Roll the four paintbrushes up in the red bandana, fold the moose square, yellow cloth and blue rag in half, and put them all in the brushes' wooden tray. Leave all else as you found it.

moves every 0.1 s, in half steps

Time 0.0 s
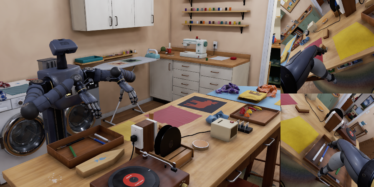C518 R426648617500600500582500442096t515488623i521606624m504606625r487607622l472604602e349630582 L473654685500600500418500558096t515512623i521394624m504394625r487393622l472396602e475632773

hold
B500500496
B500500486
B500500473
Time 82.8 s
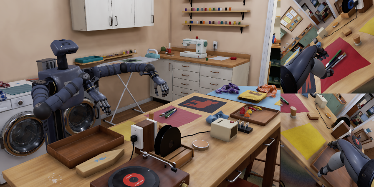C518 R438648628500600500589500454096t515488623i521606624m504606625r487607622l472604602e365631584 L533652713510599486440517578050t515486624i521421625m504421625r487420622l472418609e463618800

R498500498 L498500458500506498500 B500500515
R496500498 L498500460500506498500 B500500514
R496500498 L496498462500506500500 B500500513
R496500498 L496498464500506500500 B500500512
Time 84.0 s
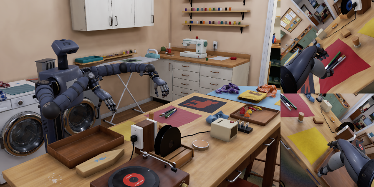C518 R444648634500600500591500459096t515488623i521606624m504606625r487607622l472604602e376631585 L533652710510599486441517579050t515486624i521421625m504421625r487420622l472418609e463617796

L499500490
R496500498 L498500492500502500500
R496500498500502500500 L498500494
R498500498 L498500496
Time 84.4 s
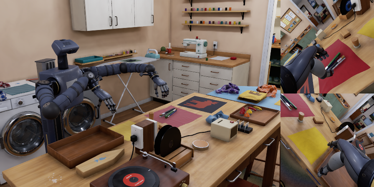C518 R444648634500600500591500459096t515488623i521606624m504606625r487607622l472604602e375631585 L533652708510599486442517580050t515486624i521421625m504421625r487420622l472418609e464617795

R498500498 L500498496
hold
hold
hold
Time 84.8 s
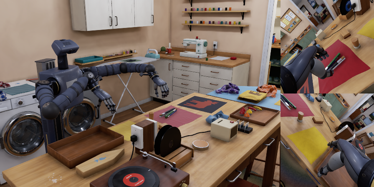C518 R443648634500600500591500459096t515488623i521606624m504606625r487607622l472604602e375631585 L533652707510599486442517580050t515486624i521421625m504421625r487420622l472418609e464617794

R500496500 L500496500
R500486500e500486500 L500486500e500486500
R500470500e500470500 L500472500e500470500
R498458500e500460500 L498458500e500460500
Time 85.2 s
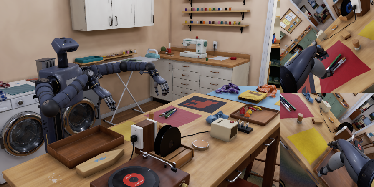C518 R444643634500600500591500459096t515488623i521606624m504606625r487607622l472604602e375628585 L533647707510599486442517580050t515486624i521421625m504421625r487420622l472418609e464614794

R498450500e502456500 L498448502e500458500
R500454500e502458500 L500452500e500460500
R500458500e502458500 L500458500e502460500
R500460500e500460500 L500462500e500460500
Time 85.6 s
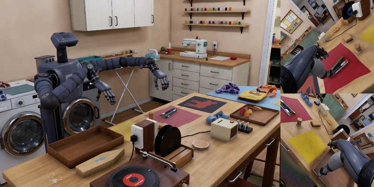C518 R443633634500600500591500459096t515488623i521606624m504606625r487607622l472604602e376618585 L533637707510599486442517580050t515486624i521421625m504421625r487420622l472418609e464605794

R500462500e500462500 L500462500e500460500
R500462502e500462500 L500462500e500460500
R500460500e500458500 L500458500e500458500
R500460500e500460500 L500460500e500460500
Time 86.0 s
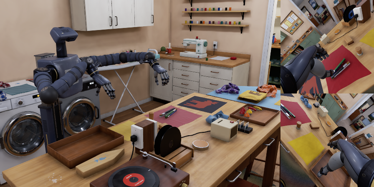C518 R444625634500600500591500459096t515488623i521606624m504606625r487607622l472604602e376609585 L533629707510599486442517580050t515486624i521421625m504421625r487420622l472418609e464596794

R498464500e498464500 L500464500e500464500
R498472500e496466500 L500474500e500464502
R500486500e498480500 L500486500
Re500496500
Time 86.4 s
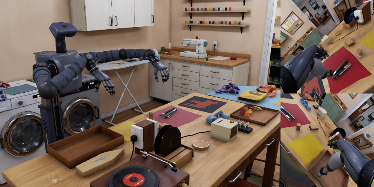C518 R443620634500600500591500459096t515488623i521606624m504606625r487607622l472604602e375602585 L533623708510599486442517580050t515486624i521421625m504421625r487420622l472418609e464589794

L500500500
hold
hold
hold
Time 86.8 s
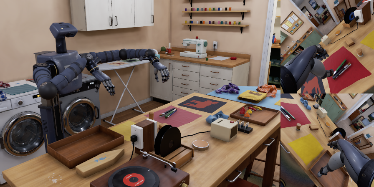C518 R443620634500600500591500459096t515488623i521606624m504606625r487607622l472604602e375602585 L533623707510599486442517580050t515486624i521421625m504421625r487420622l472418609e464589794

B500500503
B501500510
B502500520
L502500504 B503500529
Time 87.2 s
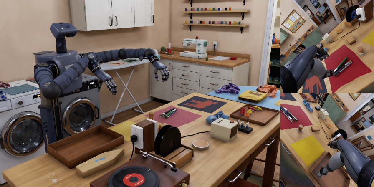C518 R447620637500600500593500463096t515488623i521606624m504606625r487607622l472604602e379602586 L533623714511599487439517577050t515486624i521421625m504421625r487420622l472418609e462589797

R502498504 B504500537
L500500504 B505500545
B505500553
L500500502 B506500559
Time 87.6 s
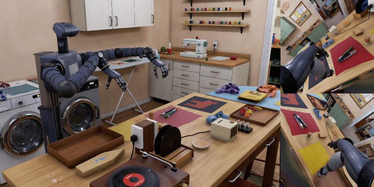C518 R460620652500600500597500477096t515488623i521606624m504606625r487607622l472604602e399602590 L534623741512599488428517567050t515486624i521421625m504421625r487420622l472418609e452589812

R500500502 B506500564
B507500569
L498500502 B507501574
B508501577
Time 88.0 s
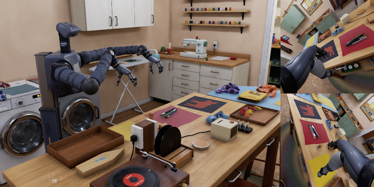C518 R475620677500600500600500498096t515488623i521606624m504606625r487607622l472604602e428602603 L527623781515599491415517550050t515486624i521421625m504421625r487420622l472418609e432589831

R500498502 B508501579
B508501580
B508501580
B508501578
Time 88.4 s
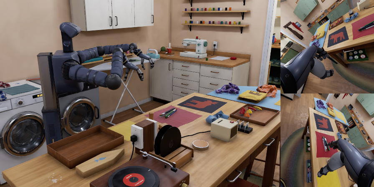C518 R485619709500600500597500523096t515488623i521606624m504606625r487607622l472604602e458602625 L510623822516599495405517528050t515486624i521421625m504421625r487420622l472418609e406589847

B508501576
L500498500 B507501573
B507501569
B506501564
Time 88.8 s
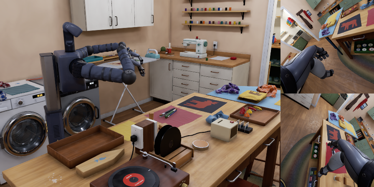C518 R487619735500600500591500542096t515488623i521606624m504606625r487607622l472604602e479602652 L489623851517599498402517508050t515486624i521421625m504421625r487420622l472418609e378589855

B506501558
B505500551
R500500496 B504500543
L502500496 B504500536
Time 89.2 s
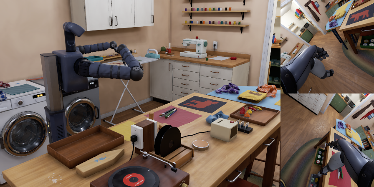C518 R484619758500600499582500557096t515488623i521606624m504606625r487607622l472604602e490602672 L466623872517599501402517491050t515486624i521421625m504421625r487420622l472418609e358589857

B503500528
B502500519
B501500510
R500500496 L502498496 B502500503
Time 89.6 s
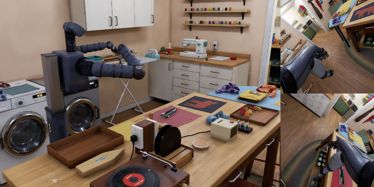C518 R483619765500600499579500561096t515488623i521606624m504606625r487607622l472604602e494602681 L459623878517598502402517486050t515486624i521421625m504421625r487420622l472418609e350589858

B508500500
R502500498 B518500499
B528500499
B537500499
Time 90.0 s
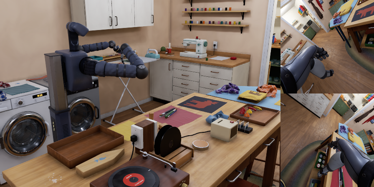C518 R488619768500600500579500561096t515488623i521606624m504606625r487607622l472604602e500602685 L464622881517598503403518486050t515486624i521421625m504421625r487420622l472418609e356589862

B545500499
B551500500
B556500500
B561500500
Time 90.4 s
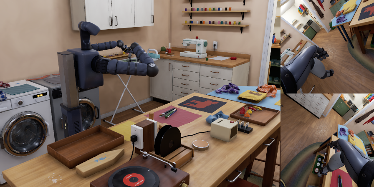C518 R508619784500600500579500561096t515488623i521606624m504606625r487607622l472604602e517602699 L485623897517598502403517486050t515486624i521421625m504421625r487420622l472418609e373589875

B564500500
B565500501
B566500501
B565500501
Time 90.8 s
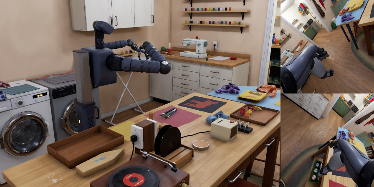C518 R532620803500600500579500561096t515488623i521606624m504606625r487607622l472604602e540602717 L508623916517599502403517486050t515486624i521421625m504421625r487420622l472418609e396589893

B562500501
B557500501
B552500500
B546500500
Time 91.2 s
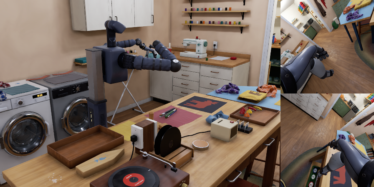C518 R549620817500600499579501562096t515488623i521606624m504606625r487607622l472604602e561602733 L526623930517599502403517486050t515486624i521421625m504421625r487420622l472418609e416589909

B538500500
B530500501
B521500500
B511500500
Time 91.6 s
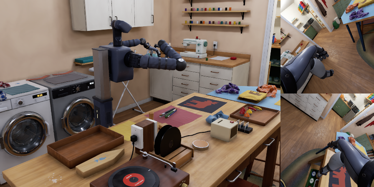C518 R561620826500600499579501562096t515488623i521606624m504606625r487607622l472604602e572602742 L537624939517599502402517486050t515486624i521421625m504421625r487420622l472418609e427589918

B503500499
B501500495
B501500488
B502500480
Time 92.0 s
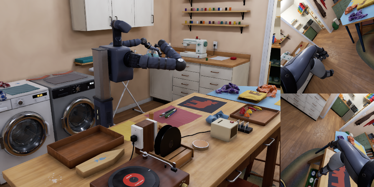C518 R562619823500600500580500560096t515488623i521606624m504606625r487607622l472604602e572602740 L541623937517598502402517488050t515486624i521421625m504421625r487420622l472418609e431589919

L506502500 B504500473
B505500466
B506500460
R500500496 L500498496 B507500454
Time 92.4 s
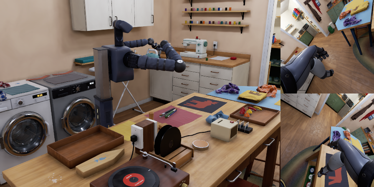C518 R568619811500600500586500550096t515488623i521606624m504606625r487607622l472604602e569602729 L560623926517599500401517499050t515486624i521421625m504421625r487420622l472418609e446589920

B507500448
B508500442
R500500498 L502500498 B509500438
B509500433
